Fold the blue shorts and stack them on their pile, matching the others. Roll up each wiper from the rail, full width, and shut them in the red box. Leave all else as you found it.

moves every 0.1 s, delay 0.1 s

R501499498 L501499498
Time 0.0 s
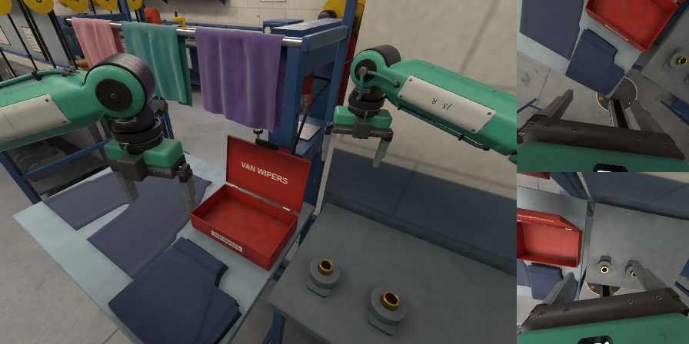C536 R558583375500600500597500476110e616547304 L456581336500600499597500477110e368546316 E513536

E510503
E534511
E567522
E600533
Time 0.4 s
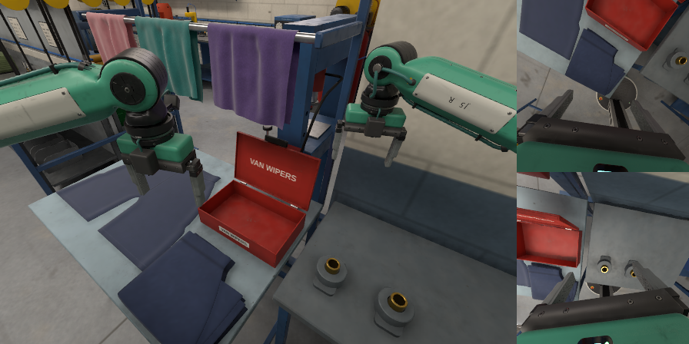C538 R574583368500600500594500466110e624546291 L468580340500600499594500466110e379546330 E519538

E622541
E628543
L500499499 E618540
E591531
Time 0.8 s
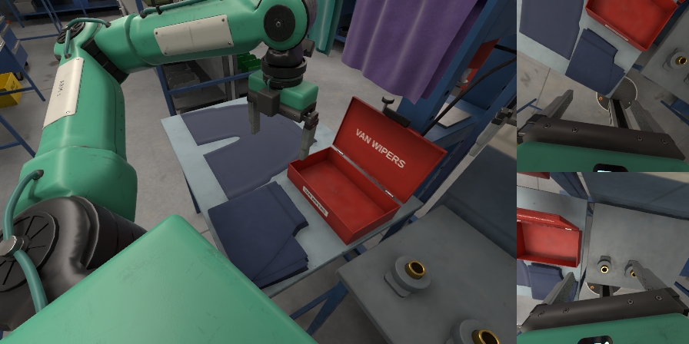C548 R632580316500600500565500424110e637543224 L526577344499600499565500424110e443543380 E549548

E555519
hold
hold
hold
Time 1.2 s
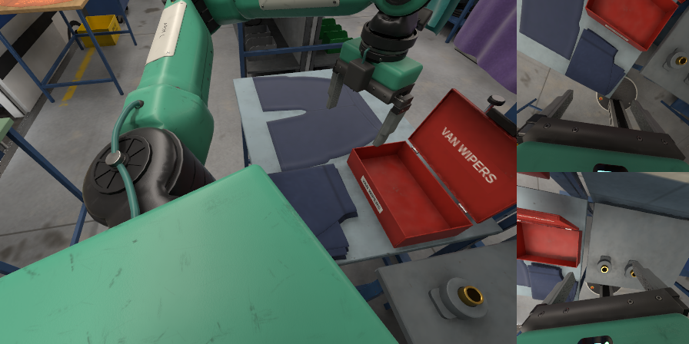C552 R645578291500600500549500413110e633542200 L547576339499600499550500413110e472542389 E560552

hold
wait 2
B499501499
B496506495
R499499499 B490514488
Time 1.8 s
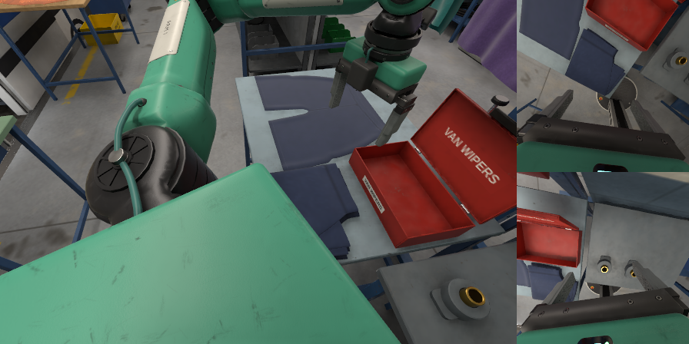C552 R645579290500600500549500413110e632542200 L547576339499600500549500413110e472542389 E560552

B482524480
B475533473
B470541467
B466548461
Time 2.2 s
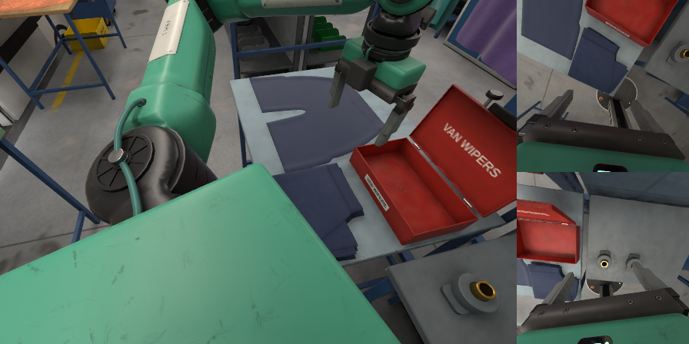C552 R644578290500600500549500413110e632542200 L546576338499600500549500413110e472542390 E560552

B464552458
B462554455
B462555455
B462554456
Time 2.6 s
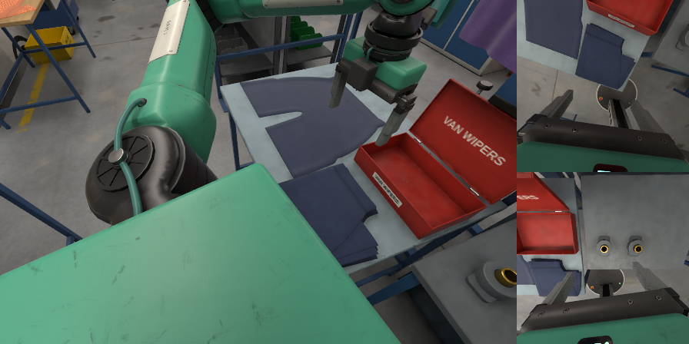C552 R645579290500600500549500413110e633542200 L547576339499600500549500413110e472542389 E560552

B464550459
B468544463
B473537469
B479529476
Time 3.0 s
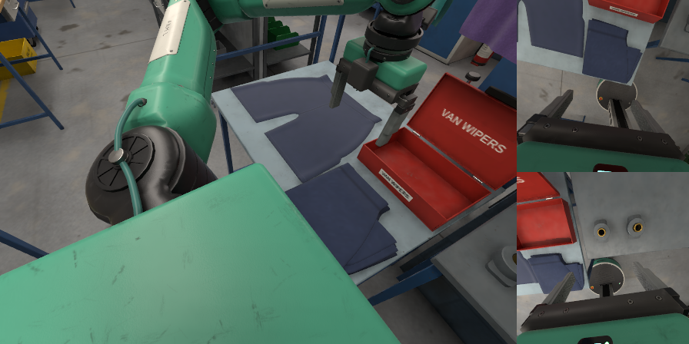C552 R646578290501600500549499413110e634542199 L548576339499600499549500413110e474542389 E560552

B485520484
B493510492
B498505498
B501507500
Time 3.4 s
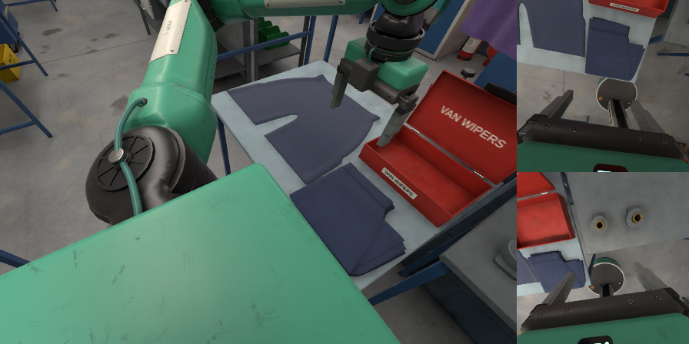C552 R646578290501600500549500413110e633542199 L548576338499600500549500413110e474542389 E560552

B501514500
B501521500
B501528500
B502535500
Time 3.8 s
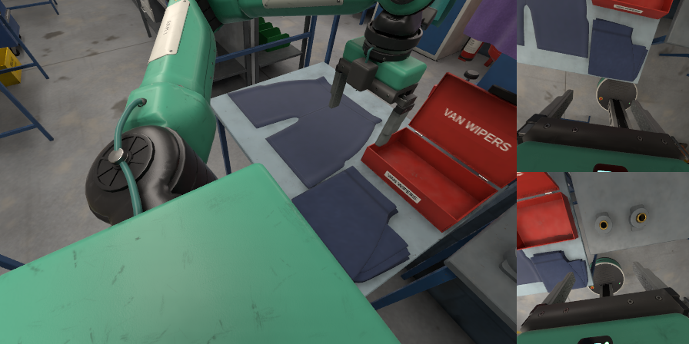C552 R645579290500600500549500413110e632542200 L547576339499600500549500413110e472542390 E560552

B502541500
B502546500
B502551500
B503557500
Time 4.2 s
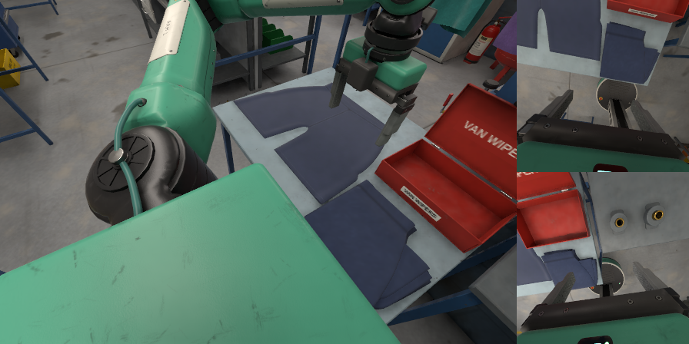C552 R645579290500600500549500413110e632542200 L547576339499600500549500413110e472542390 E560552

B503561499
B503565500
B503568500
B503571500
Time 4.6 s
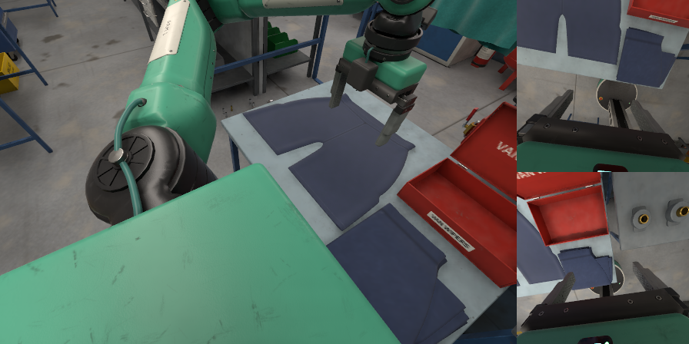C552 R645579290500600500549500413110e633542200 L547576339499600500549500413110e472542389 E560552

B503572500
B503574500
B504574500
B504574500
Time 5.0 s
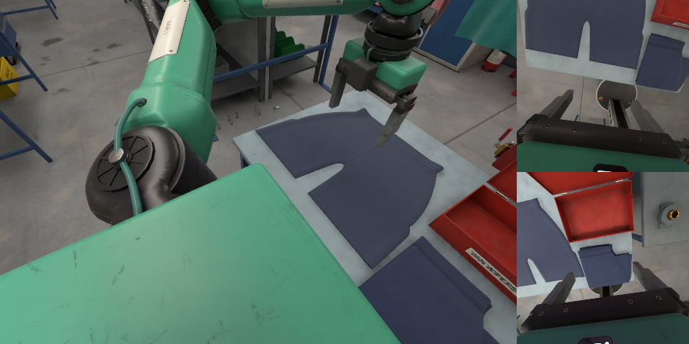C552 R645578290500600500549500413110e633542200 L547576339499600500549500413110e472542389 E560552

B503573500
B503572499
B503570499
B503567500
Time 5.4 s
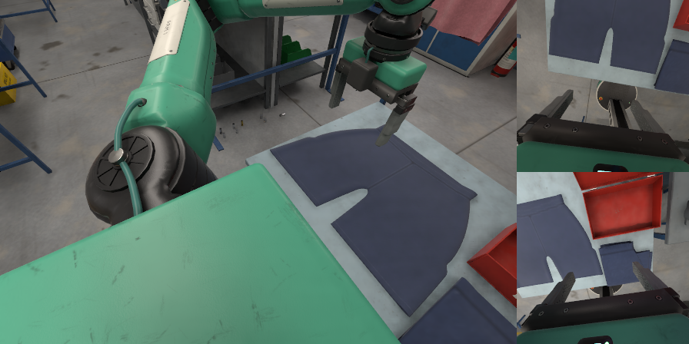C552 R645578290500600500549499413110e633542199 L547576338499600499549500413110e473542389 E560552

B503564500
B503560500
B502556500
B502551500
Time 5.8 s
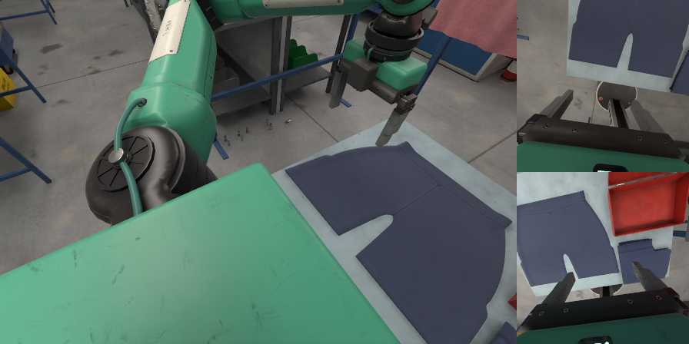C552 R645579290500600500549499413110e633542199 L547576338499600499549500413110e473542389 E560552

B502545500
B502539500
B502533500
B501527500
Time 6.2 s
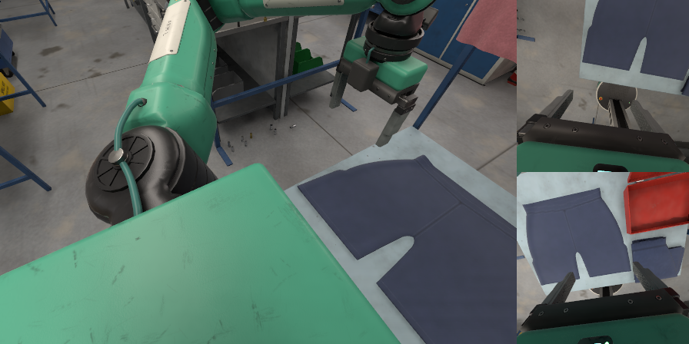C552 R645578290501600500549499413110e633542199 L547576338499600499549500413110e473542389 E560552

B501520500
B501513500
B500506500
hold
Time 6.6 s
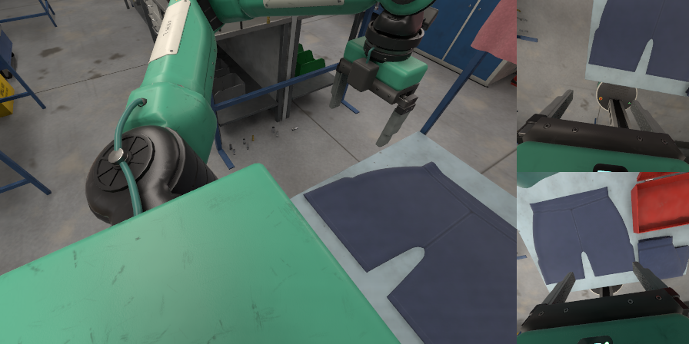C552 R645578290500600500549499413110e633542198 L547576338499600499549500413110e473542388 E560552

hold
hold
hold
R499499500
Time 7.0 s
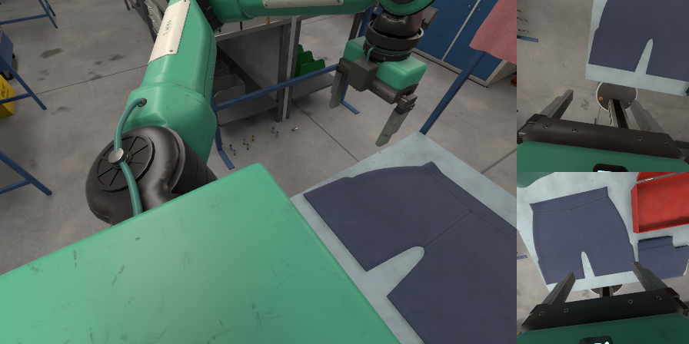C552 R645579290500600500549500413110e633542200 L547576339499600500549500413110e472542389 E560552

E488498
E463495
E429491
E396488
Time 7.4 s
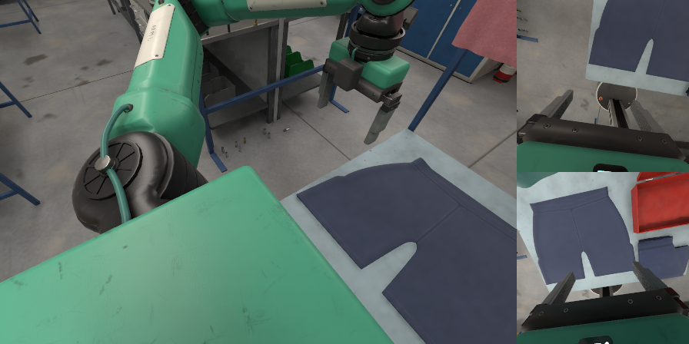C551 R637579307500600500559500419110e636542216 L534576343499600499560500420110e454542384 E553551

E371485
E359484
E359484
E374485
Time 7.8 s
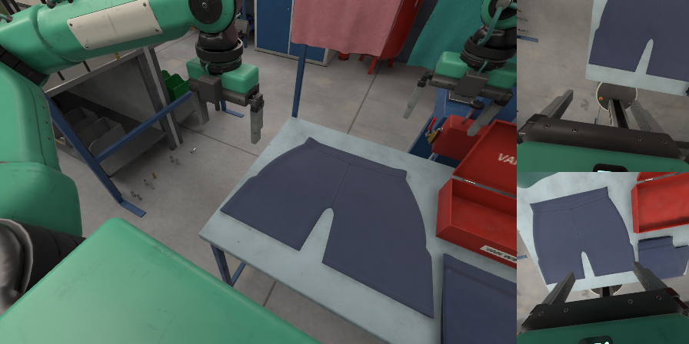C547 R577580368501600500593500463110e625543290 L471577343500600499593500464110e381543335 E521547

E400488
E437492
hold
hold
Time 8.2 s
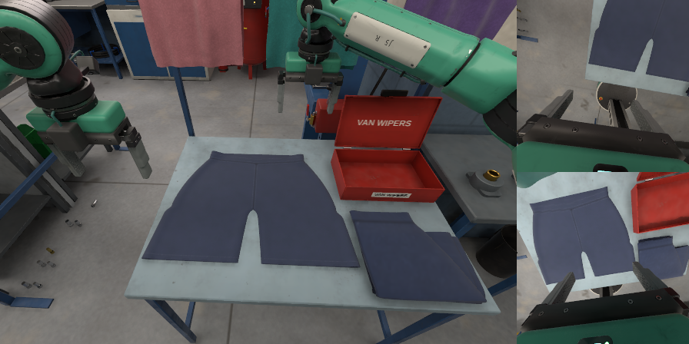C545 R527580385500600500600500497110e599544328 L435578325500600499600500498110e354544287 E501545

hold
hold
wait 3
E500486
E500460
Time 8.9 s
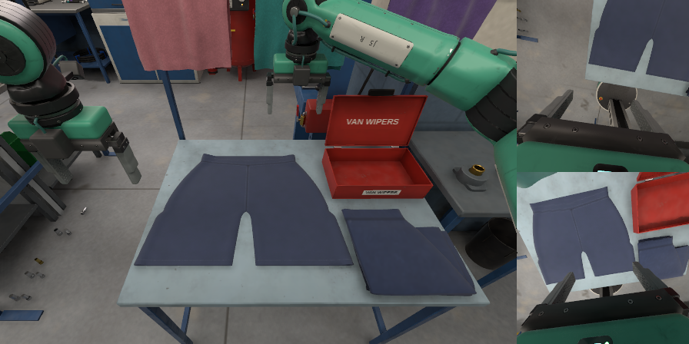C545 R525581385500600500600500498110e597544329 L434578325500600499600500499110e353544285 E500545

E500431
E500416
E500423
E500450
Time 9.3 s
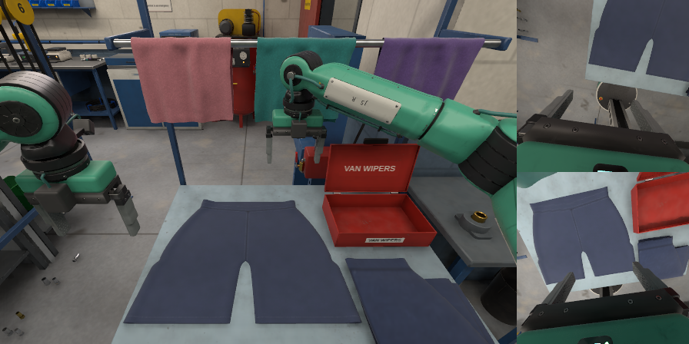C529 R524585383500600500600500499110e597549327 L434583322500600499600500500110e353549282 E500529

hold
hold
hold
hold
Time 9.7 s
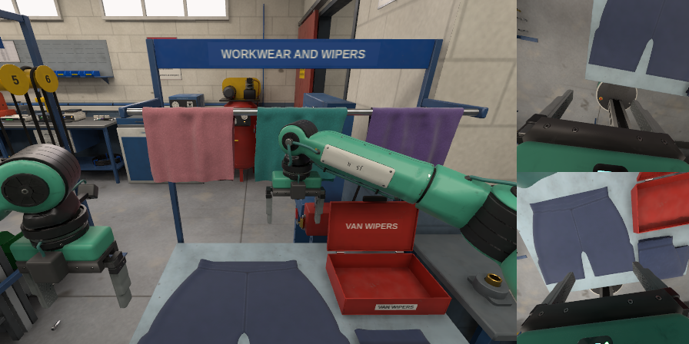C522 R524588383500600500600500499110e597551327 L434586321500600499600500500110e353551281 E500522

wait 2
R501500498
R501504498e498506501 L501504499e501505502
R501511499e498513501 L501511499e501513502
R501519499e498520501 L501519499e501519502
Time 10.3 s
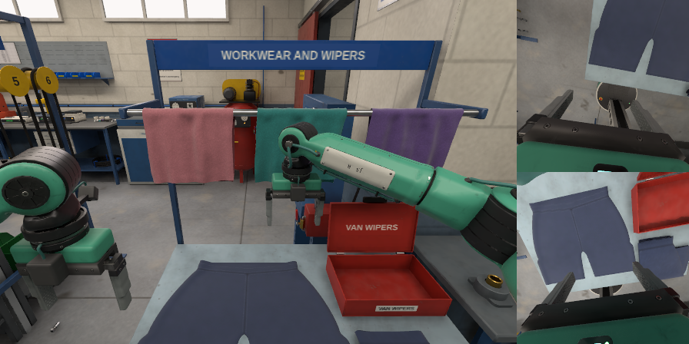C522 R524588383500600500600500499110e597552327 L434586321500600499600500500110e353552282 E500522

R501525499e499524501 L501525499e500522501
R501522499e499522501 L501522499e501521501
R501520499e498521501 L501519498e501521502
R501517498e498519501 L501516498e501519502
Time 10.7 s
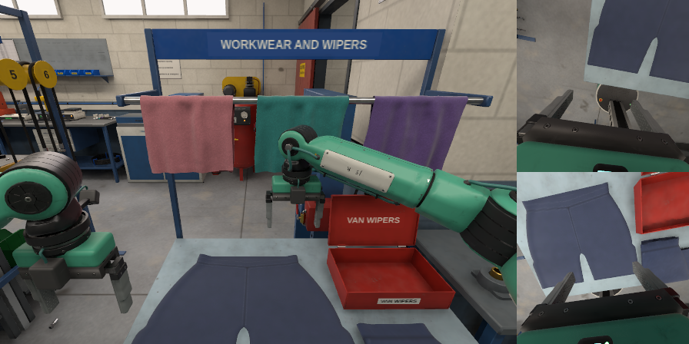C522 R524590383500600500600500499110e597553327 L434587321500600499600500500110e352552281 E500522

R501517498e498519501 L501517498e501518502
R501515499e498517501 L501516499e501517501
R501516499e498518501 L501516499e502517501
R501519499e498521501 L501518499e501520502
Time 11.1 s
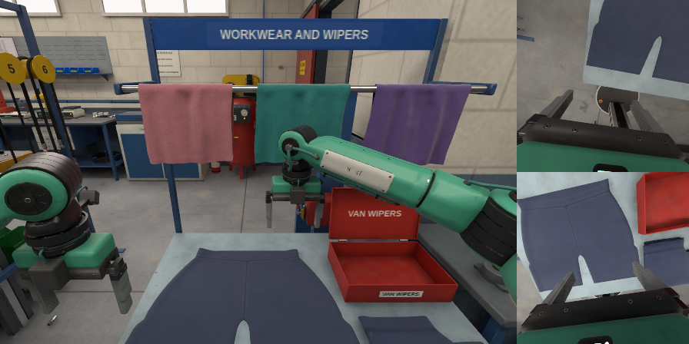C522 R524590383500600500600500499110e597552327 L434587321500600499600500500110e352552281 E500522

R501518499e498519501 L501517499e501519502
R501512499e498515500 L501512499e502516502
Re497509500 Le502509502
hold
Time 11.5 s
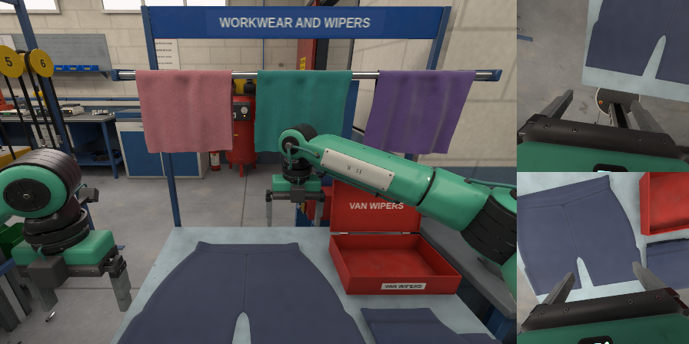C522 R524588383500600500600500499110e597551327 L433585321500600499600500500110e353551281 E500522

hold
hold
hold
E500505
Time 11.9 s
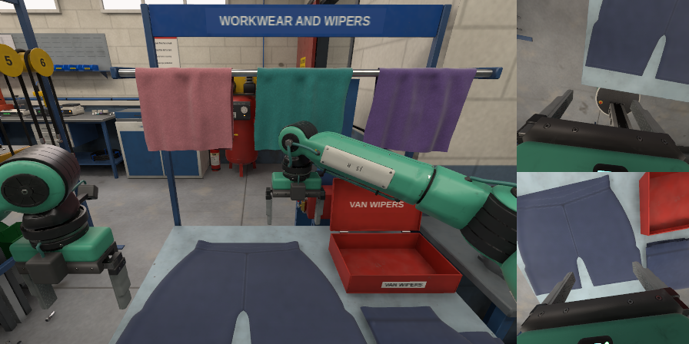C522 R524588383500600500600500499110e597551327 L434585321500600499600500500110e353551282 E500522

E500526
E500559
E500590
E500606
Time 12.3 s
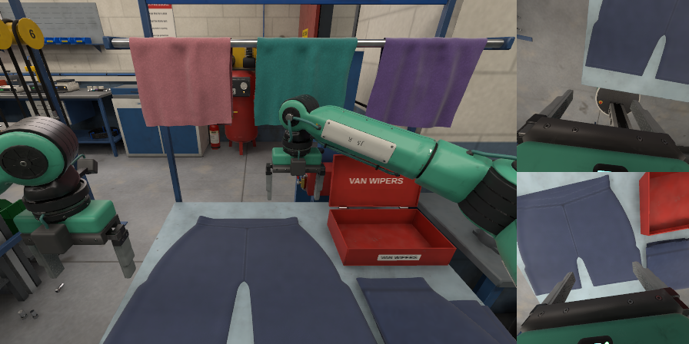C533 R525584384500600500600500499110e597548328 L434582322500600499600500500110e353547283 E500533

E500602
E500576
hold
hold
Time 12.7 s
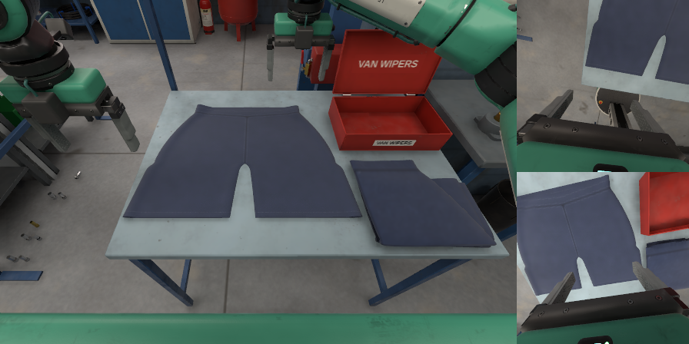C554 R525578387500600500600500498110e598541331 L434575327500600499600500499110e353541288 E500554

hold
hold
hold
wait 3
Le501491498
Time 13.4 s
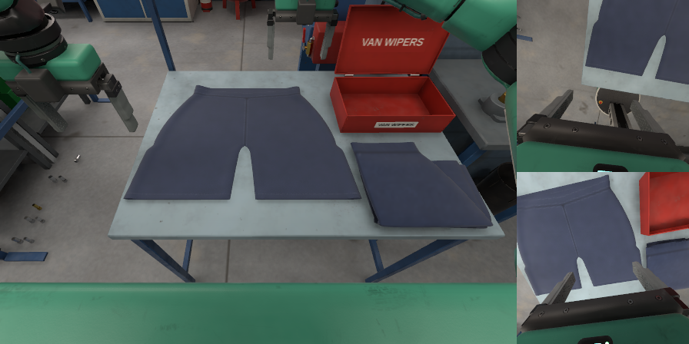C555 R525578388500600500600500498110e598541331 L434575327500600499600500499110e353541288 E500555

Le500485495
Le501484495
Le501484495
R501500497500500500460 L502499501500500500460e502485497
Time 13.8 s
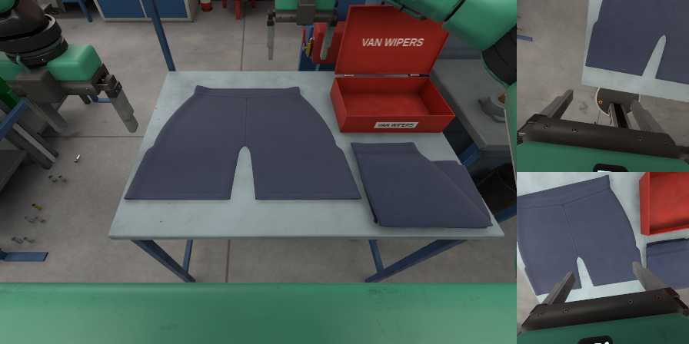C555 R525578388500600500600500498110e598541331 L434575327500600499600500499110e353534285 E500555

R500504488500500500460 L502502509500500500460e504491503
R499509476500500500460 L501507520500500500460e506498510
R497515462500500500468 L501512534500500500466e510501518
R494519452 L502516544
